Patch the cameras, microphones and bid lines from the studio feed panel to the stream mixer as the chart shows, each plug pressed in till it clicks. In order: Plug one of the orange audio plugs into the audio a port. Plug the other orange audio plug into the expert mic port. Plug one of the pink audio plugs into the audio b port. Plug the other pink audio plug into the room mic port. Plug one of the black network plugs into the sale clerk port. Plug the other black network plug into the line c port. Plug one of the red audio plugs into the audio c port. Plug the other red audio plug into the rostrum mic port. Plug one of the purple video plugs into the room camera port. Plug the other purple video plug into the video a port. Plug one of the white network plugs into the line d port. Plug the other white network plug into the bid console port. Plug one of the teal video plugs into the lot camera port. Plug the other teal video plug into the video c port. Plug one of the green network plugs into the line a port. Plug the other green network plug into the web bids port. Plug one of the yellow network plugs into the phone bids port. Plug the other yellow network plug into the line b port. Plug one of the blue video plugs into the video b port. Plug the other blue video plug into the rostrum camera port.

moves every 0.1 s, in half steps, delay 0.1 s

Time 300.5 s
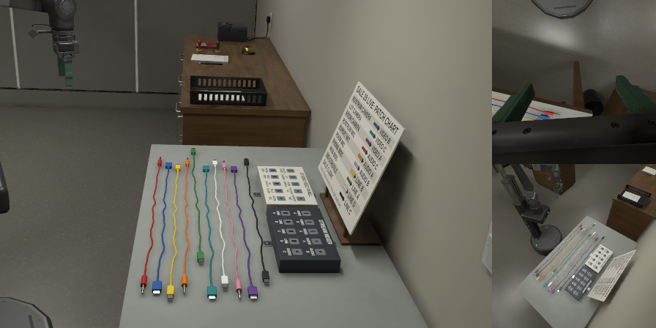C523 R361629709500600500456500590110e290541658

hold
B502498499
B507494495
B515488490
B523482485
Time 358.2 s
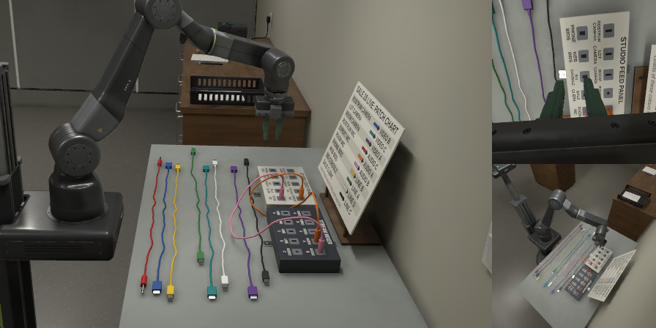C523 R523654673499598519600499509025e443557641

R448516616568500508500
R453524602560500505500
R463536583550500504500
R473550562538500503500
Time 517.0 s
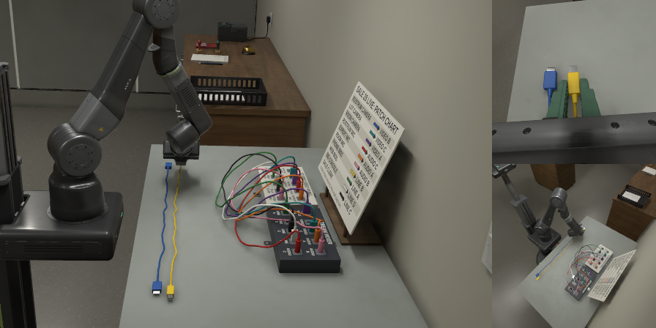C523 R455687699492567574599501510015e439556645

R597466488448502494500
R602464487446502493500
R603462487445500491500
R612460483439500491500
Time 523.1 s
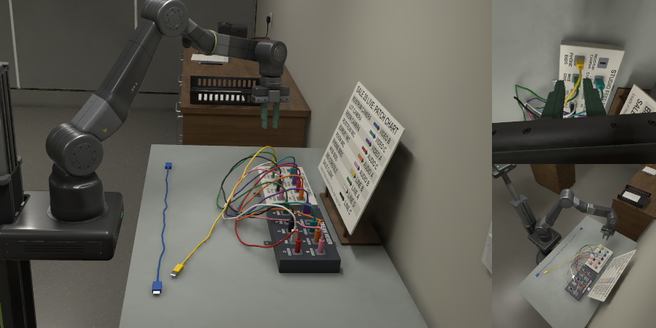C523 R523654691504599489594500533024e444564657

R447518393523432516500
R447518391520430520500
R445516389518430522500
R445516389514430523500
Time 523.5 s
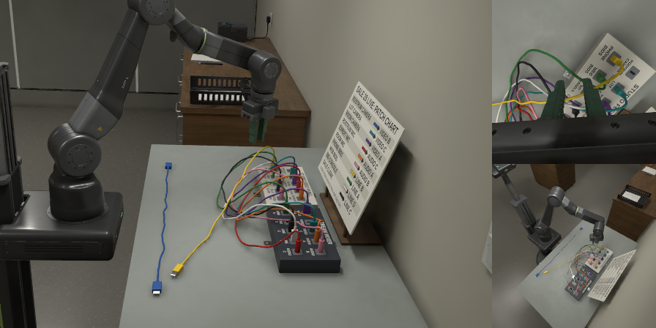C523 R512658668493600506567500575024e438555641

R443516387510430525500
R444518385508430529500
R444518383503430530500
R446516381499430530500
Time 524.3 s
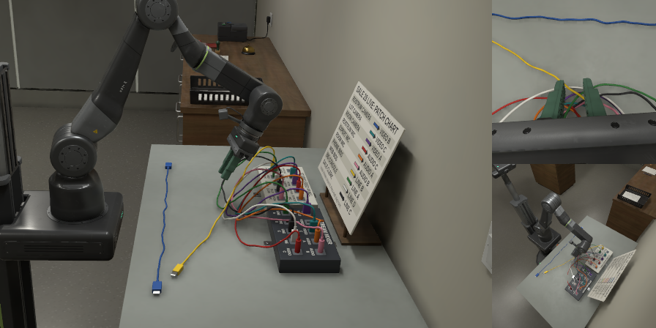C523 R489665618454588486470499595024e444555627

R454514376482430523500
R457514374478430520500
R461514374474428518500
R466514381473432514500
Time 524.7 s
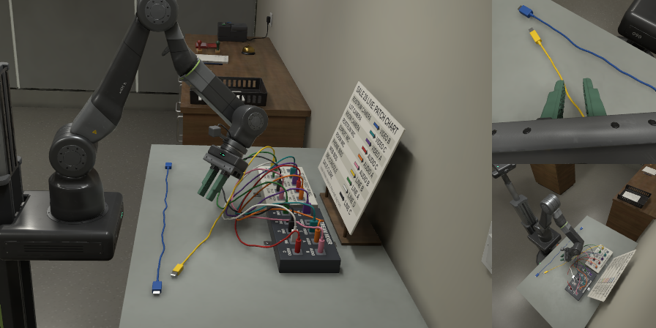C523 R479669591455576453427499568024e445555624

R469522391475438510500
R479542420483454507500
R488558453490474503500
R496556476494488499500
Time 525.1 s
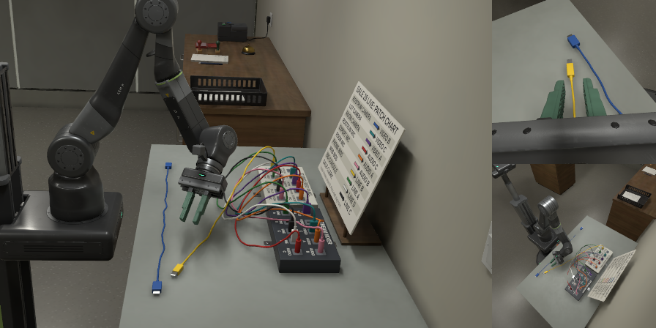C523 R471675569475564427405499531024e447556619

R499540490
R498520496
hold
hold
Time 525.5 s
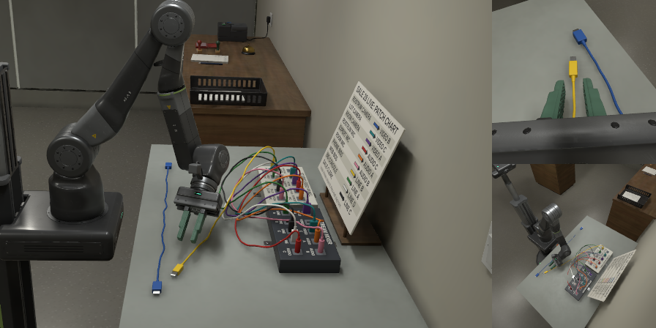C523 R471684565479562424404500526024e456562617

hold
hold
hold
R500500502
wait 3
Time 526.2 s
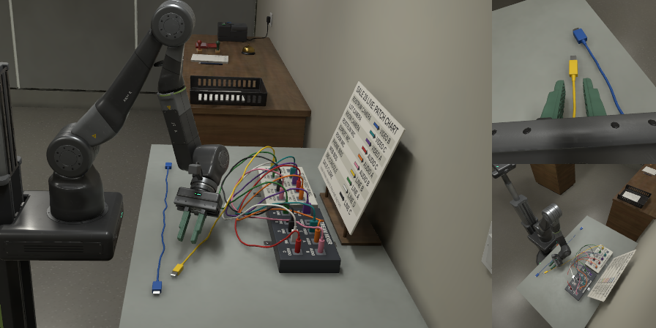C523 R471684566479562424404500526024e456562617

R497502494
R493508483500502500500
R491518467
R490524457500504500500
R488526457
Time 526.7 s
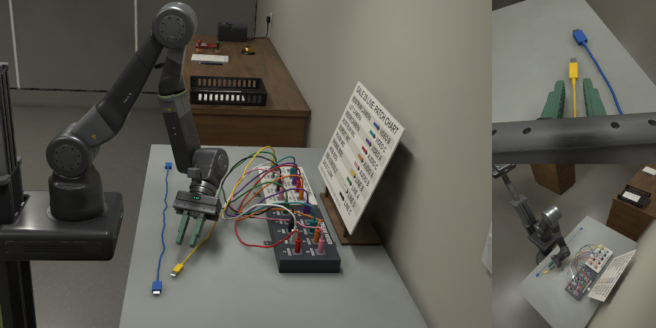C523 R470686562478562424404500527024e458563614

R489526463500502500500
R490526471
R494524481
R495516490
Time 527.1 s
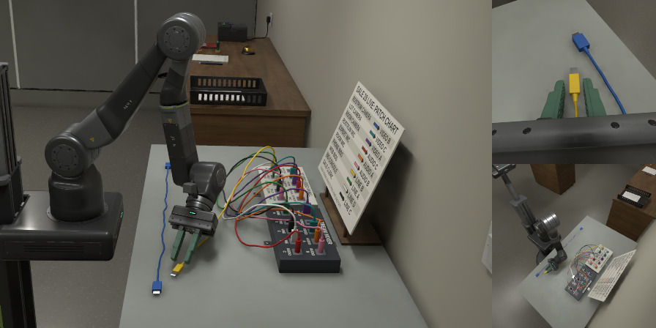C523 R468692554477562425404500529024e463568605

R497510494
R496504498
hold
hold
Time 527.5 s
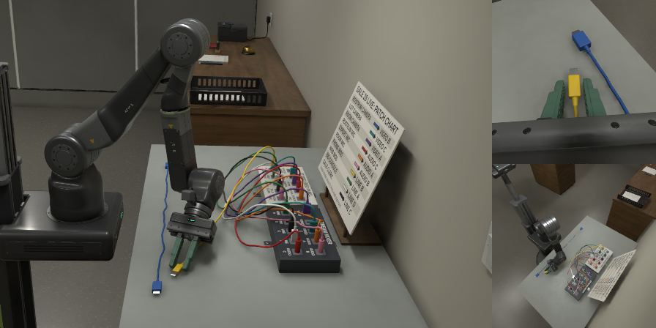C523 R468695552477562425404500529024e465570603

R498498502500500500476
hold
hold
hold
hold
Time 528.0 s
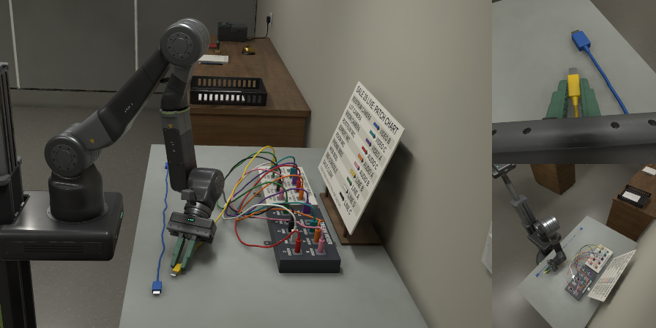C523 R468695552477562425404500529015e465570603

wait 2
R500486500
R502470502502500500500
R515454511510498497500
R534446525521494494500
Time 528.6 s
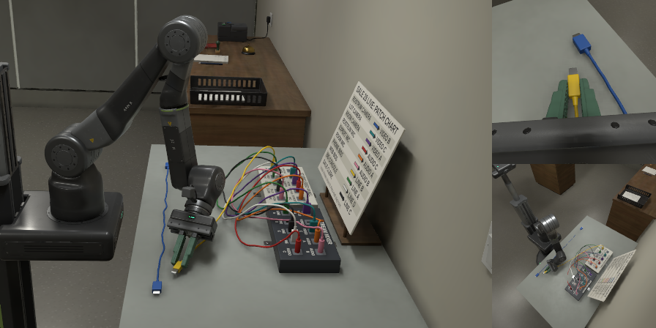C523 R468692552477562425404499529015e462568604

R564448546537490489500
R591456564553488486500
R604460573561486487500
R606460577563484489500
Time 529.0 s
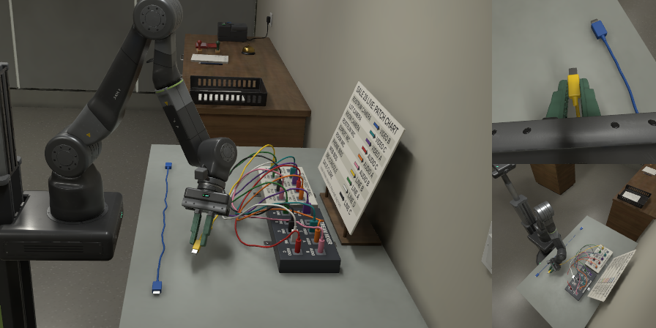C523 R481682561486581443403499523015e446556609

R606458579565482489500
R603456581565482491500
R602454581567484494500
R601452581567484496500
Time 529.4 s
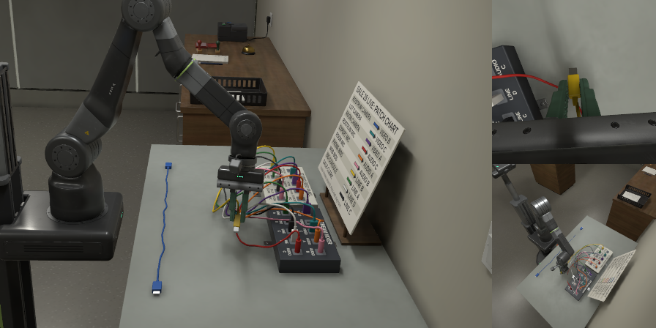C523 R504673578498599485401499510015e441553610

R600452579566484498500
R594454574564484501500
R579470563558486503500
R560494549550490502500
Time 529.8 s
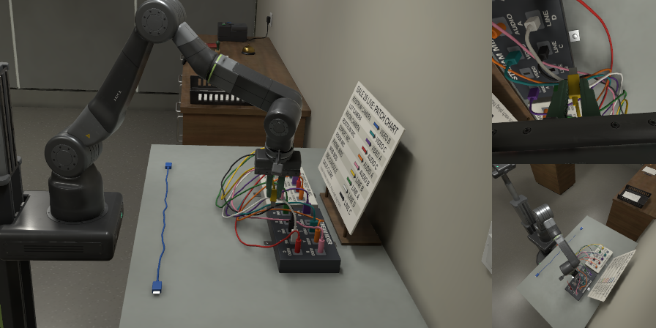C523 R527662595499595532400500497015e452560605

R534528529538494503500
R513554511526498504500
R502568504518500504500
R498566500510500501500
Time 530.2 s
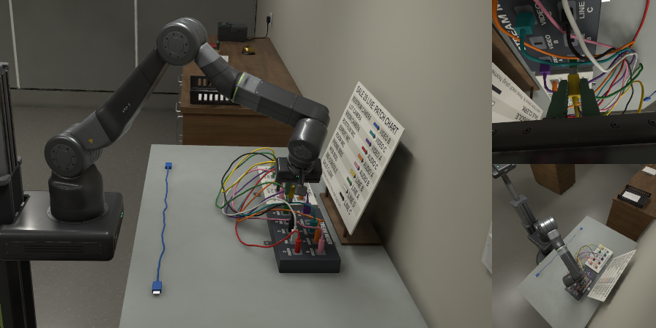C523 R536666602495582557400500491015e464570599

R496552500504500500500
R496532500
R496514500
hold
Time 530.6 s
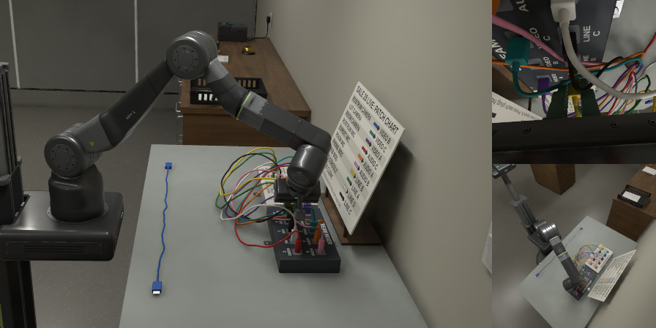C523 R536677602494579561400500491015e469576597

R498502502
hold
hold
hold
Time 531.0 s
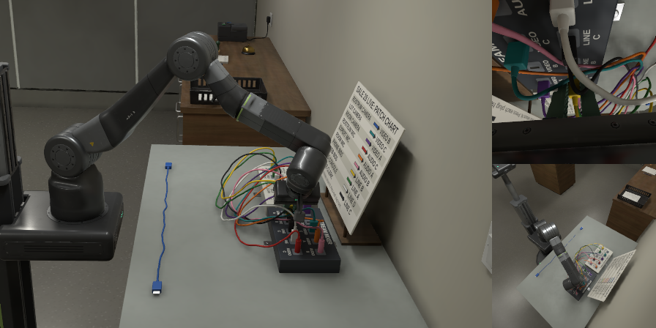C523 R536678602494579561400500491015e470577597

hold
hold
R498492502
R498482502
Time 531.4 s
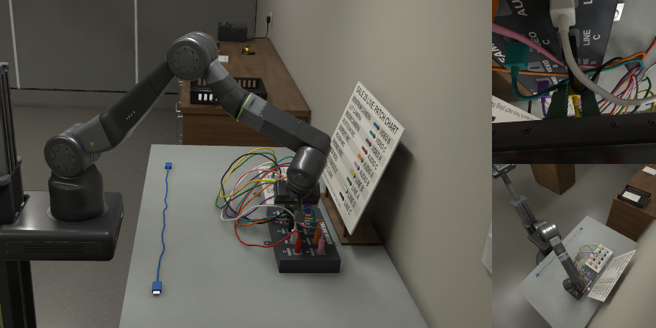C523 R536678602494579561400500491015e470577597

R498470500
R498458500496500500500
R497444494476500498500
R489438485454502496500
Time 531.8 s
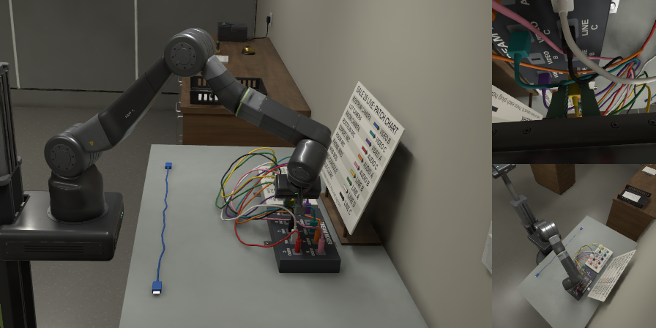C523 R536673602495579560400499492015e467574597

R459458466440506495500
R425486443436512497500
R402508425436516499500
R391516418436516501500
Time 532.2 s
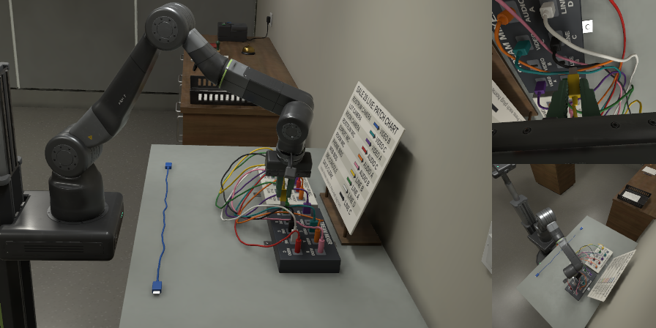C523 R528664594499597526400500497015e453560606

R387520418434516502500
R385518418433518504500
R383516418435518507500
R383514418437518509500
